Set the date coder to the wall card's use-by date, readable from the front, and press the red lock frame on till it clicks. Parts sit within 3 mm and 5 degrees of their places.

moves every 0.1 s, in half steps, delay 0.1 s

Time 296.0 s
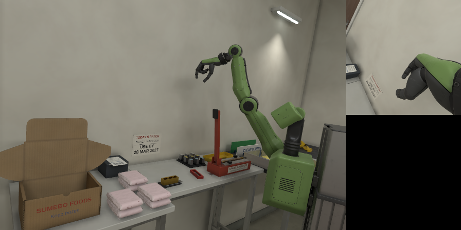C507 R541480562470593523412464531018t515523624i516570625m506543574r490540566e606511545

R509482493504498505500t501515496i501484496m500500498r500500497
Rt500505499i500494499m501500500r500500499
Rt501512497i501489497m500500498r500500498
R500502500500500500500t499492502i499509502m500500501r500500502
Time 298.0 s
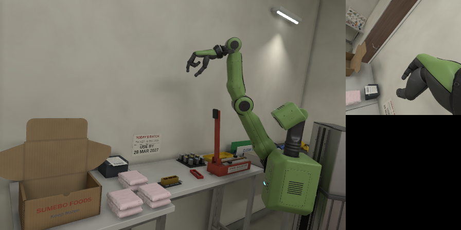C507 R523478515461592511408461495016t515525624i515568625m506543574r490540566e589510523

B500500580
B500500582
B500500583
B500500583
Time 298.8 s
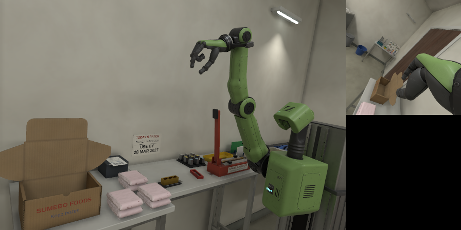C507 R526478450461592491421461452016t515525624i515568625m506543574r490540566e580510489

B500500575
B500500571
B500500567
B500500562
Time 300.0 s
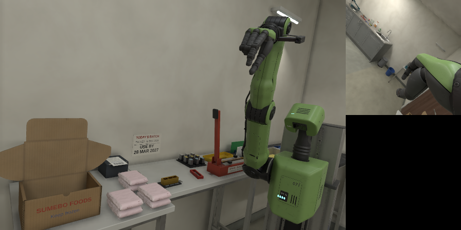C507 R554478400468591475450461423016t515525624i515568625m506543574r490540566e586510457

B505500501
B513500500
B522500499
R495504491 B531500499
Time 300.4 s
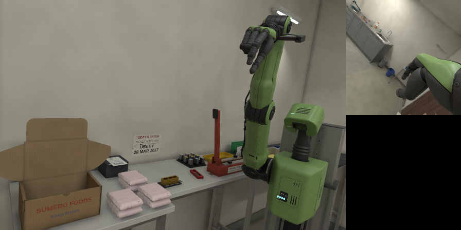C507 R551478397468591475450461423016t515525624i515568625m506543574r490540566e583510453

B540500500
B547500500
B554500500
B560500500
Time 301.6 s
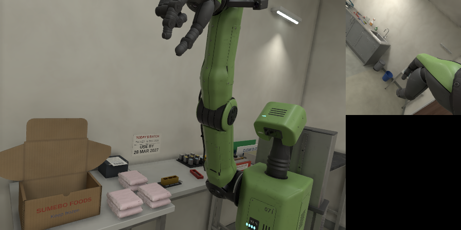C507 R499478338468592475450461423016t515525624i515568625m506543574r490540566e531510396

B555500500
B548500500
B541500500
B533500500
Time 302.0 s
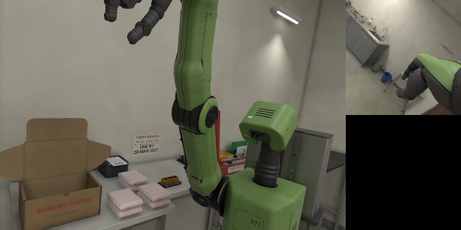C507 R484478322468592475449462423016t515525624i515568625m506543574r490540566e517510380

B525500500
B515500500
B506500499
B501500494
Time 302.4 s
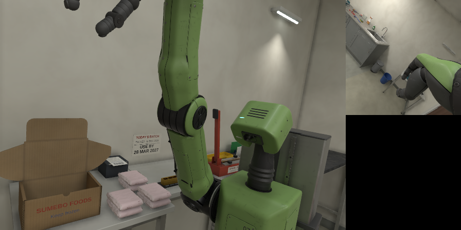C507 R479478317468592475449462423016t515525624i515568625m506543574r490540566e512510375

B499500485
B499500474
B500500464
R499500502 B500500455
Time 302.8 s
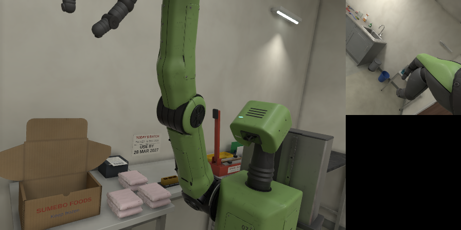C507 R474478324467591477444461426016t515525624i515568625m506543574r490540566e510510380

R499500502 B500500446
B500500439
B500500432
B500500427
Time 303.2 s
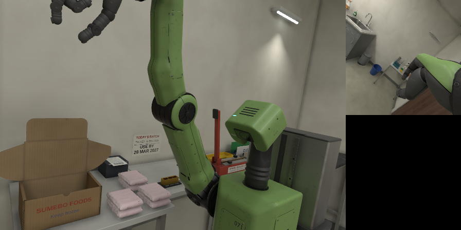C507 R461478345463591484432461438016t515525624i515568625m506543574r490540566e506510392

R501500502 B500500423
B500500421
B500500420
B500500420
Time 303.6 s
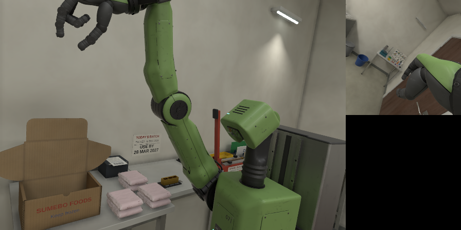C507 R450478374460592493419461455016t515525624i515568625m506543574r490540566e505510410

B500500422
B500500425
B500500430
B500500435
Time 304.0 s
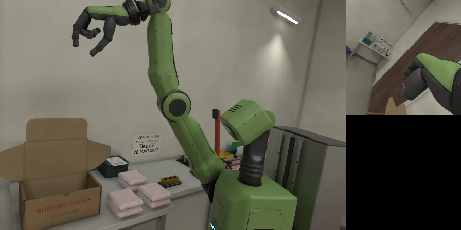C507 R446478404460592502411461475016t515525624i515568625m506543574r490540566e507510426

B500500442
R499498498 B500500451
B500500460
B500500470
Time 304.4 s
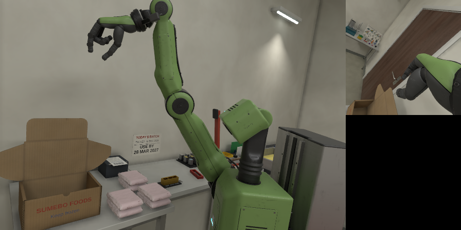C507 R447478424460591508409461489016t515525624i515568625m506543574r490540566e512510437

R499500498 B500500480
R499500496 B500500490
hold
hold
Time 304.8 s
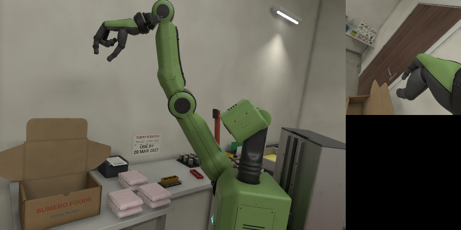C507 R448478429461591510408461492016t515525624i515568625m506543574r490540566e513510439

hold
hold
R497502519498502499500
R497502540496504499500
R495506566491506498500
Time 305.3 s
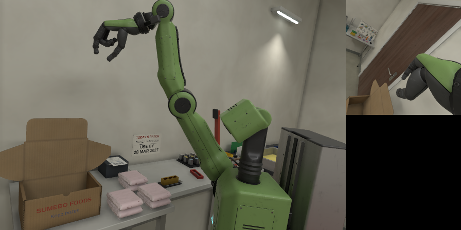C507 R448478431461592509408462493016t515525624i515568625m506543574r490540566e512511441

R494508583489510499500
R491512596489512497500
R494512605489512499500
R497514611488514501500
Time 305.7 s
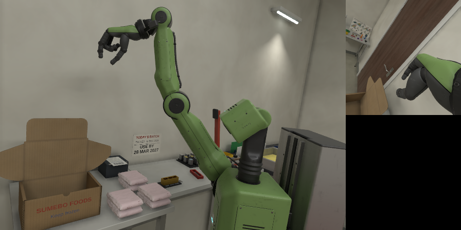C507 R446480449463593504407463503016t515525624i515568625m506543574r490540566e508513452

R499518610488514501500
R499522610488514501500
R503524609490516503500
R507526608490516503500
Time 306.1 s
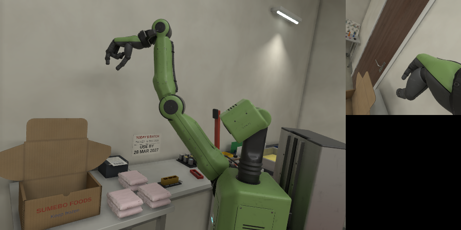C507 R446484473462592500409462516016t515525624i515568625m506543574r490540566e505519466

R509528608490518503500
R513530606491518505500
R515534606491520505500
R518538603493520504500
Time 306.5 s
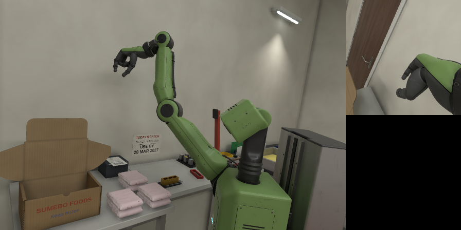C507 R448490496459591499413461531016t515525624i515568625m506543574r490540566e503525478

R521538600493520504500
R525540599492522502500
R529542598492522502500
R532546595494524502500
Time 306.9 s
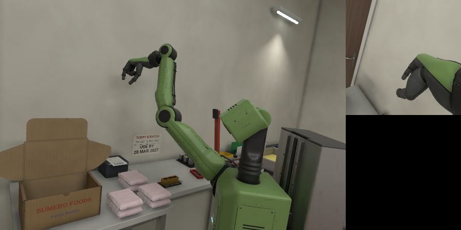C507 R452498518457590500420462547016t515525624i515568625m506543574r490540566e504534491

R534548592494524502500
R537550589494524502500
R542550586496526499500
R546552585496526499500
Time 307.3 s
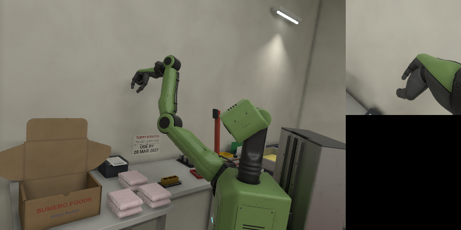C507 R460508538456590504431463562016t515525624i515568625m506543574r490540566e506543502

R550554582495526497500
R552556577495528497500
R554556574495528497500
R557556571495528495500
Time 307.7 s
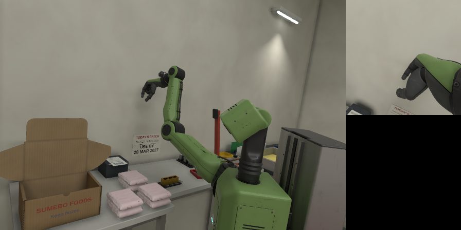C507 R471519556459591509444467576016t515525624i515568625m506543574r490540566e512554512

R559558571495530495500
R562560566496530493500
R563560563495530491500
R565562561493530489500
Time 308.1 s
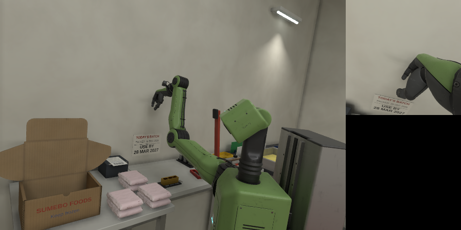C507 R484532571465593514461472588016t515525624i515568625m506543574r490540566e520563521

R566562559491532490500
R567564556490532488500
R566564552490532488500
R568564550490532486500
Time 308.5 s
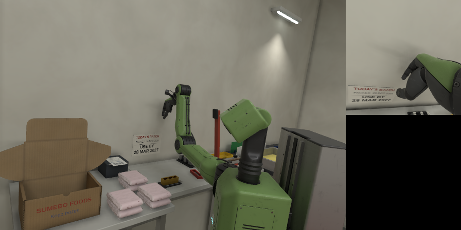C507 R498545584476596515481480596016t515525624i515568625m506543574r490540566e531571528

R567564548490532486500
R567562546491532484500
R566562542491532484500
R564562538489532484500
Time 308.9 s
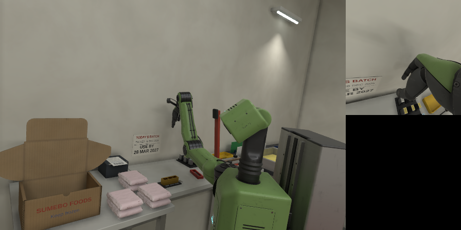C507 R513559594490599512503488599016t515525624i515568625m506543574r490540566e542576532

R563560534489532484500
R565560532491532482500
R564558528491532482500
R563554524491534484500
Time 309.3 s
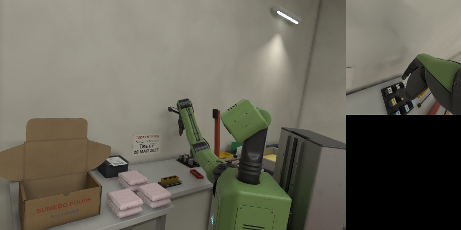C507 R528573602505600505526494596016t515525624i515568625m506543574r490540566e551578534

R564550520492534486500
R564544515492534488500
R565540511493534489500
R566536507493534489500
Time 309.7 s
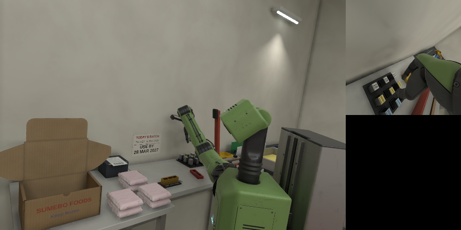C507 R542583606515599496549496587016t515525624i515568625m506543574r490540566e556578534

R565534503495534489500
R560532500495534491500
R554532500495532491500
R543536498496526493500
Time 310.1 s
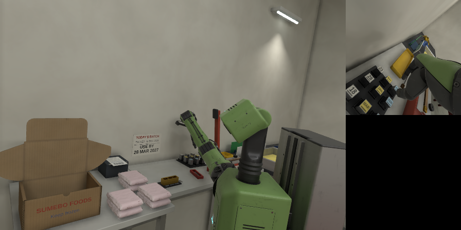C507 R556590606520597488569495572016t515525624i515568625m506543574r490540566e560577535

R531538498494520493500
R518538499495514495500
R506534500495508497500
R500526500
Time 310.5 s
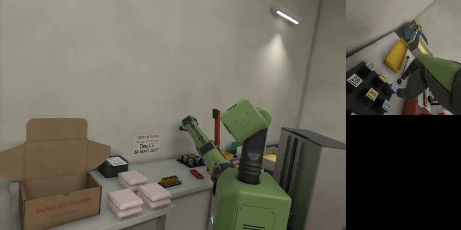C507 R562598606522596482578494562016t515525624i515568625m506543574r490540566e559577535

R500518500498500499500
R500510500498500501500
hold
hold
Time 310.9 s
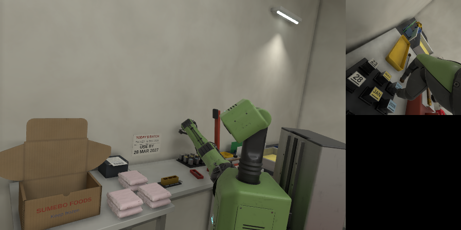C507 R562602606521595479579496561016t515525624i515568625m506543574r490540566e558578534

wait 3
R502498499
hold
hold
R499498498
hold
R499500498
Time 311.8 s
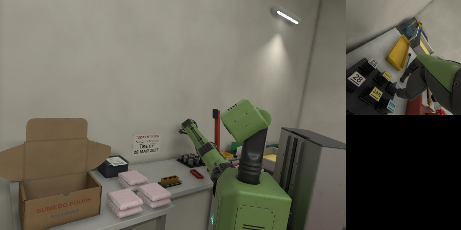C507 R562602606521595479579496561016t515525624i515568625m506543574r490540566e558578534

R502504493498502499500
R503512489493504498500
R502518491493504498500
R499522496496502499500
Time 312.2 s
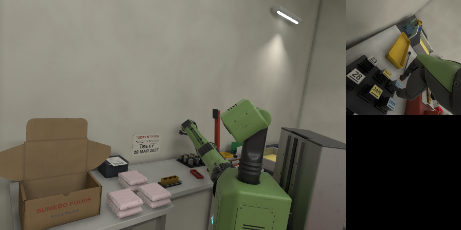C507 R562604604522594475580497560016t515525624i515568625m506543574r490540566e558579534

R500522500
R500520500498502499500e494506500
R500514500
R500508500
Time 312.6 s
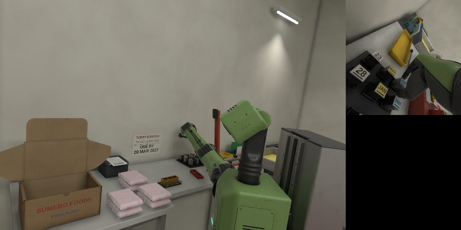C507 R563608604522594473581497559016t515525624i515568625m506543574r490540566e557580534

hold
R500502500
hold
hold
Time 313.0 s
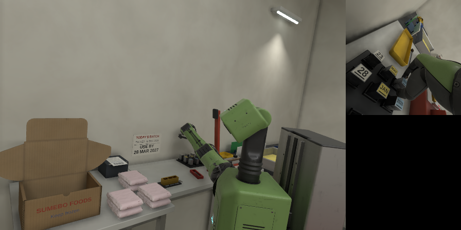C507 R562609604522594473581497559016t515525624i515568625m506543574r490540566e556580534

Rt500504500i500496500
Rt500505500
Ri500495500
Rt500504500i500495500
Rt500504500i500495500
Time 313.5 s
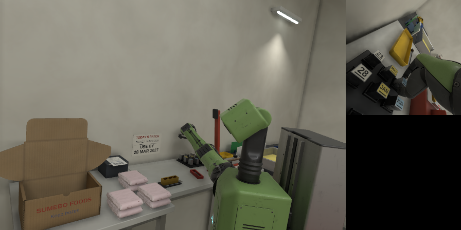C507 R562609604522594473581497559008t515530624i515563625m506543574r490540566e556580534

Ri500495500
Rt501500500i500498500
Rt501505499i501493498m500500499r500500499
Rt501511497i502488496m500500497r500500497
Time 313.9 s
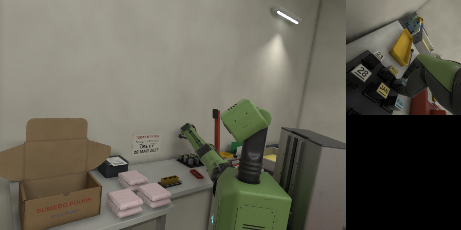C507 R563609604522594473581497559006t515531624i515561626m506543574r490540566e556580534

Rt501514496i502486495
R499498498m500500497r500500497
R499494498t501515495i502485495m500500497r500500497
R499490498m500500497
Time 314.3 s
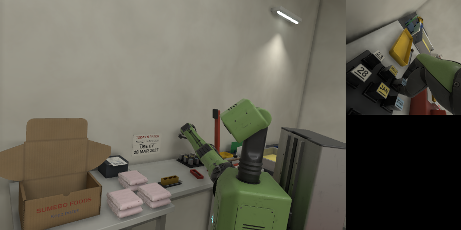C507 R562609604522594473581497559005t515532624i516560625m507544571r490540562e556580534

R499484498502498501500m500500497r500500497
R499478498
R501474498501496502500t501514496m500500497r500501497
R499470498500492500500
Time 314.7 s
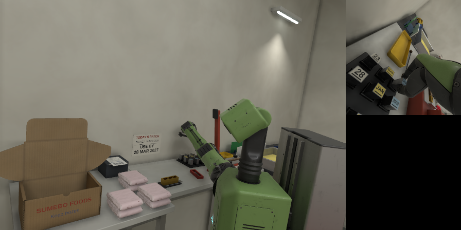C507 R562604604522594475580498560004t515532624i516560626m507544567r490541559e558579534

R499470498499488498500m500500497r500501498
R498472501496482495500
R496472501493478491500m500500497r500501498
R492468500493474489500
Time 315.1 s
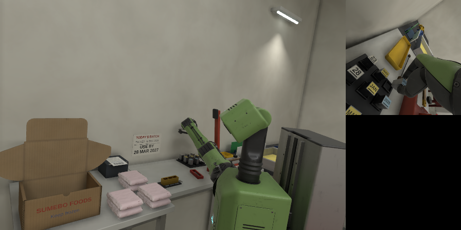C507 R562598604529593475572496570005t515532624i516560626m507544564r490542557e559578534

R483470498494470487500
R470474498496468485500
R460476499498468484500
R453476496502468483500
